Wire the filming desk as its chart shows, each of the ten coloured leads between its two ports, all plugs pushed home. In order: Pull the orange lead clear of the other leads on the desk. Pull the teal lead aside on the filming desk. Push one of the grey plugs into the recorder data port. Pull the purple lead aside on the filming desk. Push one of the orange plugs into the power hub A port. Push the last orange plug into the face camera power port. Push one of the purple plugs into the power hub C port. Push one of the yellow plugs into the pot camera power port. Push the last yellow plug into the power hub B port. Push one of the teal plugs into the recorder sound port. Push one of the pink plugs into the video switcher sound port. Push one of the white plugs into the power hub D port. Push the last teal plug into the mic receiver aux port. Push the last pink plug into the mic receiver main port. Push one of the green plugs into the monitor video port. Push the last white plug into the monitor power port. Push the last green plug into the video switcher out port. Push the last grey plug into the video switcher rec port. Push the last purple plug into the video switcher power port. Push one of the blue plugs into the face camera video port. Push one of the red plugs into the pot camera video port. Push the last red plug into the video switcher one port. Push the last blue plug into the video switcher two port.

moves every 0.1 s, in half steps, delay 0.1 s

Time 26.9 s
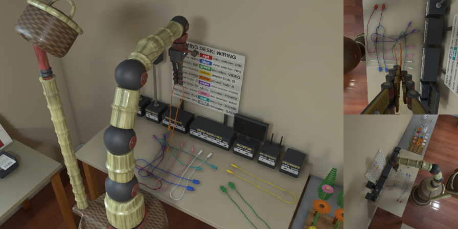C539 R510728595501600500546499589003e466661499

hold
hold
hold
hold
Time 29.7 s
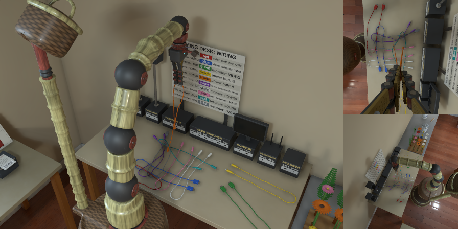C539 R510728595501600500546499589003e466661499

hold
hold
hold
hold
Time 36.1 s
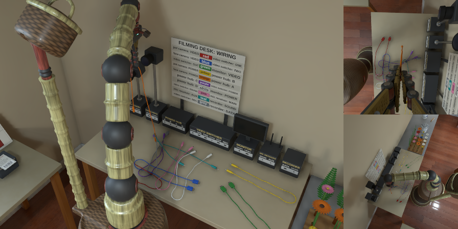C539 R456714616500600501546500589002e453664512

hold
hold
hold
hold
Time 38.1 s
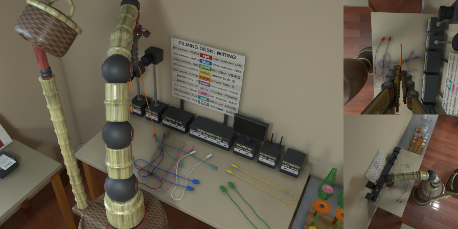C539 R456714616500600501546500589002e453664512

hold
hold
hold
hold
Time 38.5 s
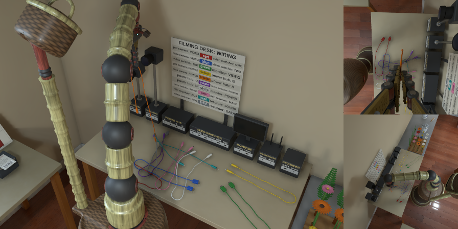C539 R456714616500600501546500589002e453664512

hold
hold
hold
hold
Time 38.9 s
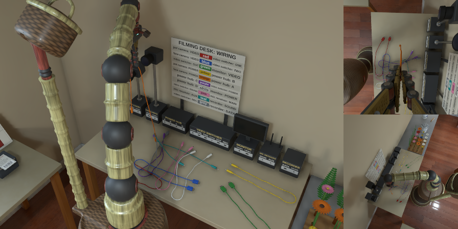C539 R456714616500600501546500589002e453664512

hold
hold
hold
hold
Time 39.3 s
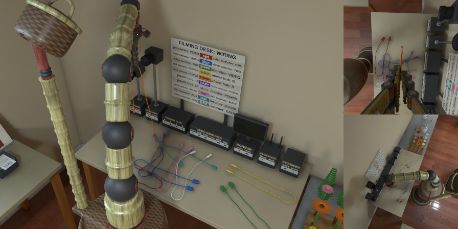C539 R456714616500600501546500589002e453664512

hold
hold
hold
hold
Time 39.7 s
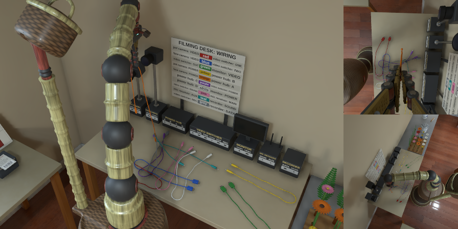C539 R456714616500600501546500589002e453664512

hold
hold
hold
hold
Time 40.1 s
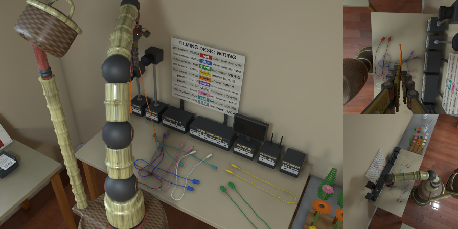C539 R456714616500600501546500589002e453664512

hold
hold
hold
hold
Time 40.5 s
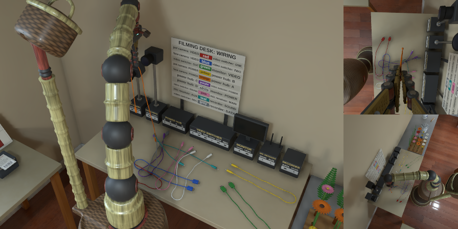C539 R456714616500600501546500589002e453664512

hold
hold
hold
hold
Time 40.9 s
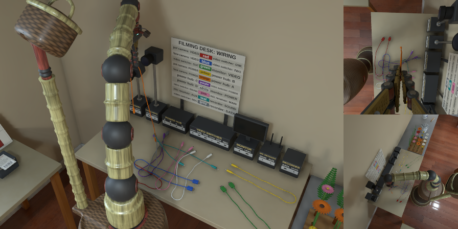C539 R456714616500600501546500589002e453664512

hold
hold
hold
hold
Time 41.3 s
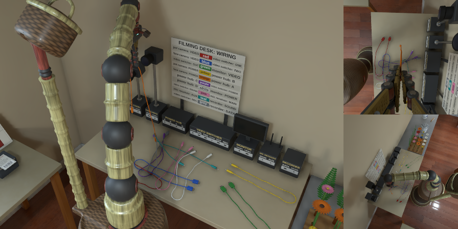C539 R456714616500600501546500589002e453664512

hold
hold
hold
hold
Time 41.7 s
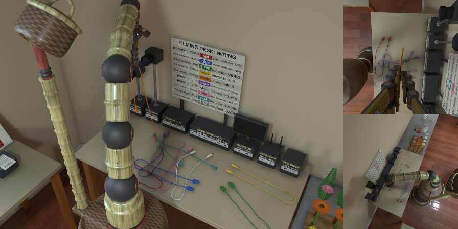C539 R456714616500600501546500589002e453664512

hold
hold
hold
hold
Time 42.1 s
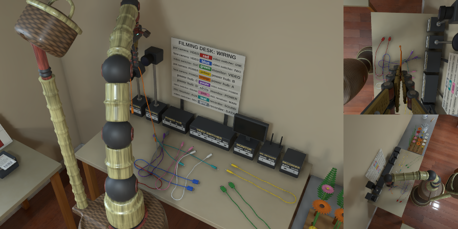C539 R456714616500600501546500589002e453664512

hold
hold
hold
hold
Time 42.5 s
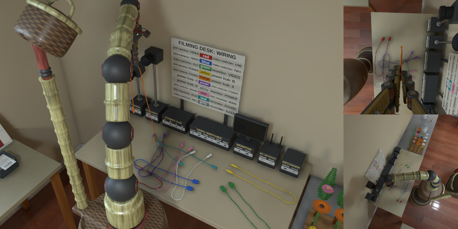C539 R456714616500600501546500589002e453664512

hold
hold
hold
hold
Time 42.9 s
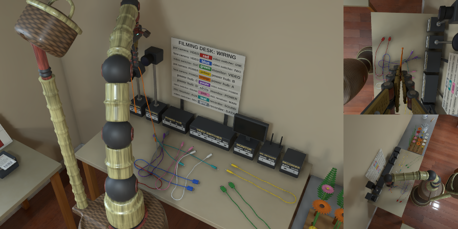C539 R456714616500600501546500589002e453664512

hold
hold
hold
hold
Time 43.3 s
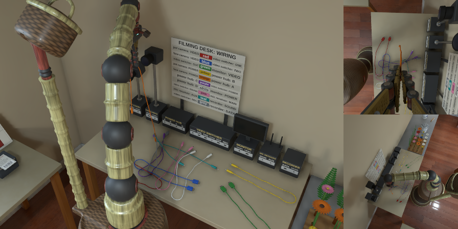C539 R456714616500600501546500589002e453664512

hold
hold
hold
hold
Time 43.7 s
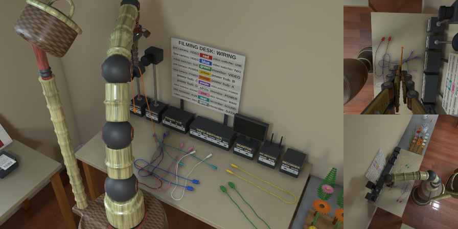C539 R456714616500600501546500589002e453664512

hold
hold
hold
hold
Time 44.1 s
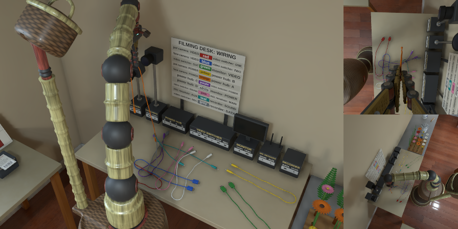C539 R456714616500600501546500589002e453664512

hold
hold
hold
hold
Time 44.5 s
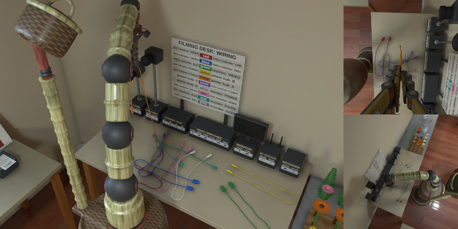C539 R456714616500600501546500589002e453664512

hold
hold
hold
hold
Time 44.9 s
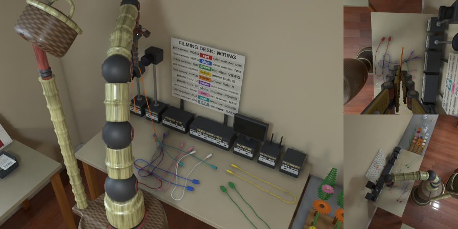C539 R456714616500600501546500589002e453664512

hold
hold
hold
R499500472
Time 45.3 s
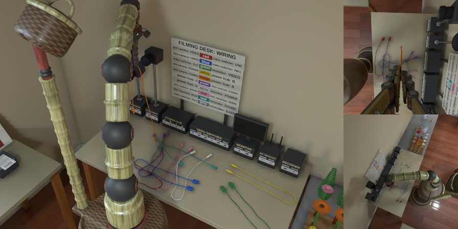C539 R456714616500600501546500589002e453664512

R497506446
R495506425
R497512419
R502546442
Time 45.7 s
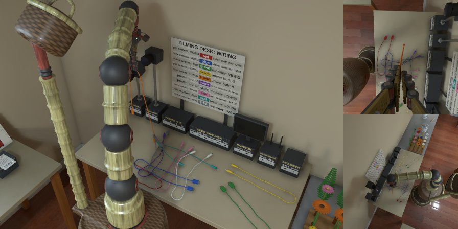C539 R456716607500600501546499589002e453660501

R506562468
R496480473
R485394468
R496466486
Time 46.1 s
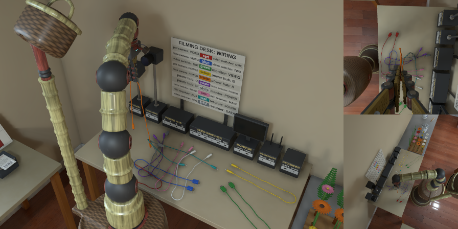C539 R455718597500600501546499589002e452658490

R511578510
R505524504
R491414482
R498468487
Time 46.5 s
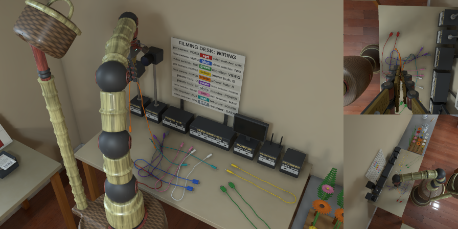C539 R455718597499600501546500589002e452658491

R511578506
R504524501
R489410482
R492432480
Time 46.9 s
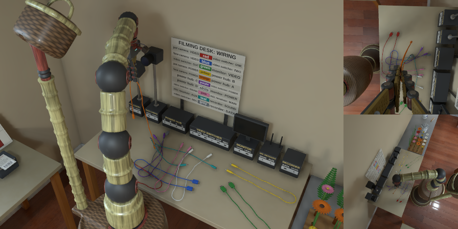C539 R455717597499600501546500589002e452658490

R504524495
R508548507
R506520508
hold
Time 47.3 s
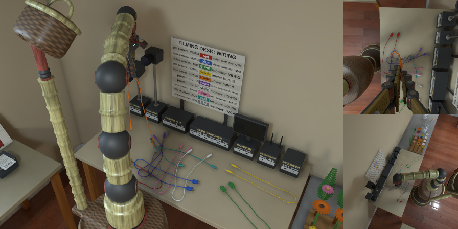C539 R455717596500600501546500589002e452658492

hold
R499494489
hold
hold
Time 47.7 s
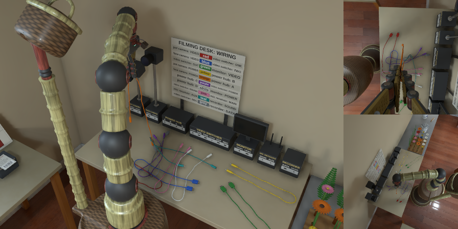C539 R455718596500600501546499589002e452658491

R501496496
R502496494
hold
hold
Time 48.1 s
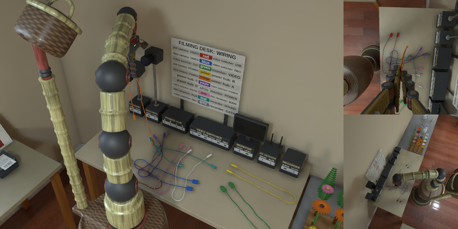C539 R455718596500600501546500589002e452658491

hold
hold
hold
hold
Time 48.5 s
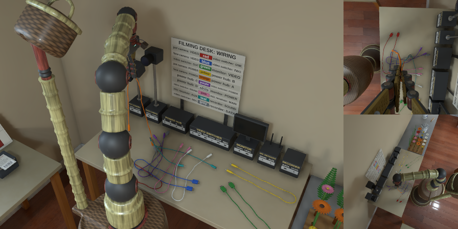C539 R455718596500600501546499589002e452658491

hold
R501498498
hold
hold
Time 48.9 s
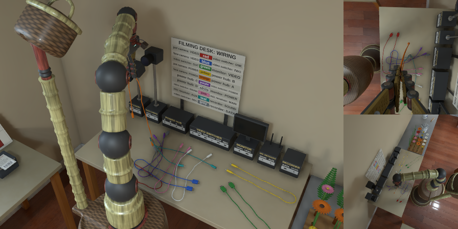C539 R455718596500600501546499589002e452658491

hold
R501496496
hold
R503496499
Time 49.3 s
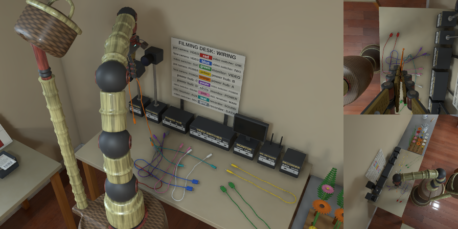C539 R455718596500600501546500589002e452658491

hold
hold
hold
hold
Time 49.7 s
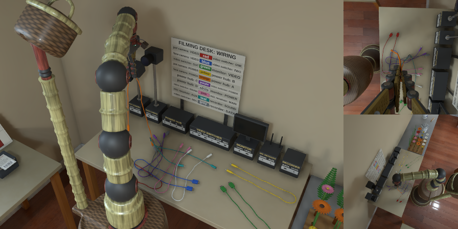C539 R455718596500600501546500589002e452658491

hold
hold
hold
hold
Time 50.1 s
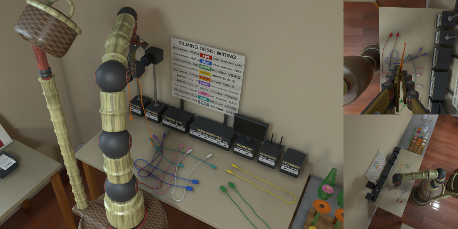C539 R455718596500600501546499589002e452658491

hold
hold
hold
hold
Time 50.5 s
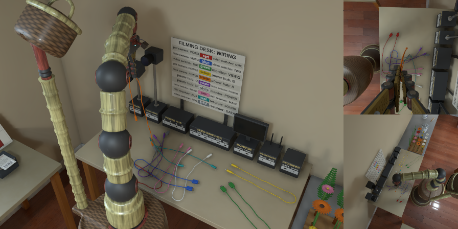C539 R455718596500600501546500589002e452658491

hold
hold
hold
hold
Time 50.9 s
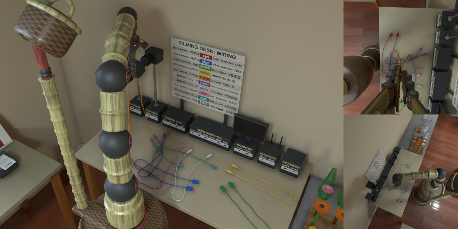C539 R455718596500600501546500589002e452658491

hold
hold
hold
hold
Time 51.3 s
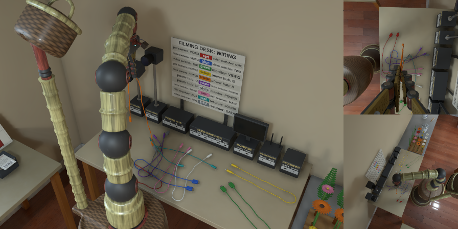C539 R455718596500600501546499589002e452658491

hold
hold
hold
hold
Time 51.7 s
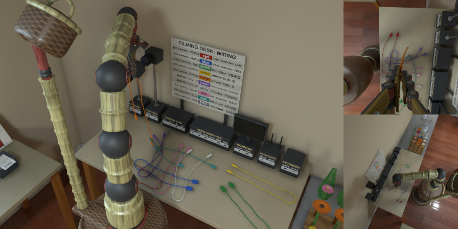C539 R455718596500600501546500589002e452658491

hold
hold
hold
hold
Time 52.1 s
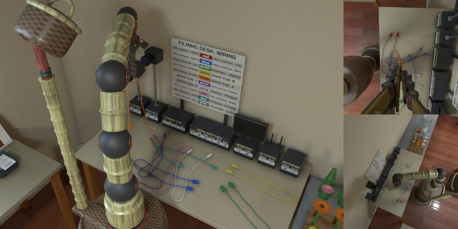C539 R455718596500600501546500589002e452658491

hold
hold
hold
R522506490
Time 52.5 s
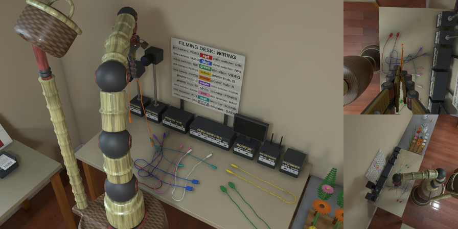C539 R455718596500600501546500589002e452658491

R547518484500502500500
R571528477500504500500
R583532473
R588534470501504498500
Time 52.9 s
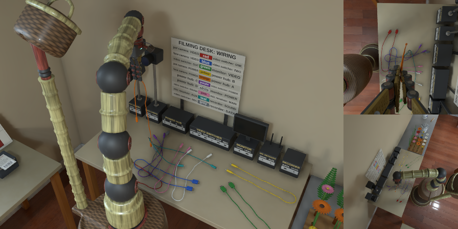C539 R466723593499600501547500588002e455658488

R588534470
R587536472501504498500
R587536472501504498500
R590536471499504497500
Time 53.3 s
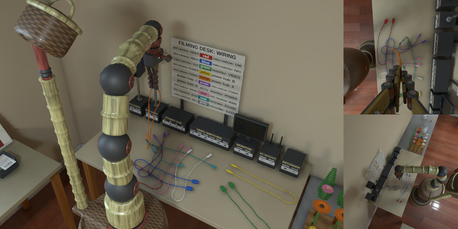C539 R485732587499600501550500587002e458658486

R590536471499504497500
R585540471
R583542471501504498500
R581544472
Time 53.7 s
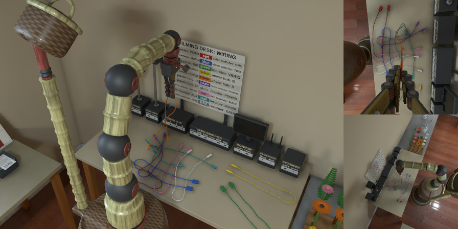C539 R504741582499600500552500585002e462659487

R579546471501504498500
R575548470
R573550471499504497500
R570552473
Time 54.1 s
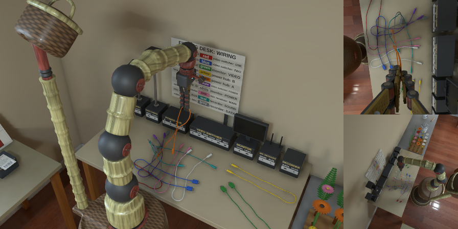C539 R521752576499600501554500584002e467661490

R568554472501504498500
R566556471501504498500
R564558471501504498500
R562558472
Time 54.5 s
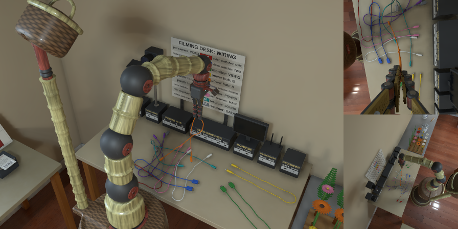C539 R536765570499600500557500582002e474664493

R562558472501504498500
R561556474
R561554474499504497500
R557556475499504497500
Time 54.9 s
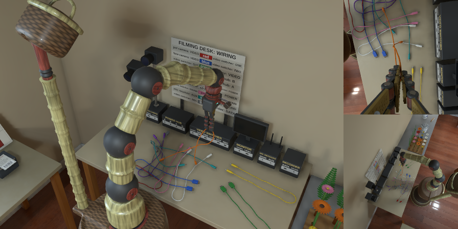C539 R548776565499600501559500581002e481667496

R554554476501504498500
R552550475501504498500
R550550476501504498500
R547550478501506498500
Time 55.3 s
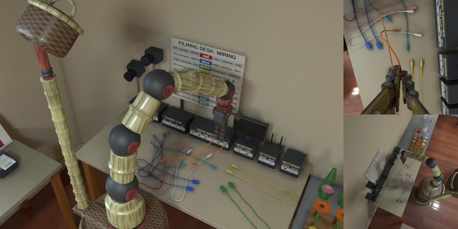C539 R561789559500600500561500579002e490671499

R547548478501506498500
R543546478501504498500
R542544480501504498500
R540540480499506497500
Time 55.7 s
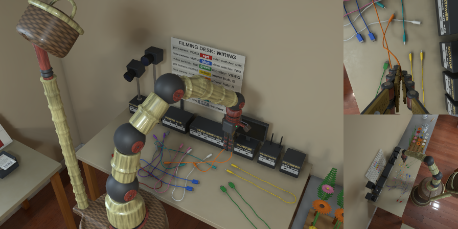C539 R573801554500600501564500577002e502678501

R541538478499506497500
R541528478501506498500
R541516478501506498500
R539504479501506498500
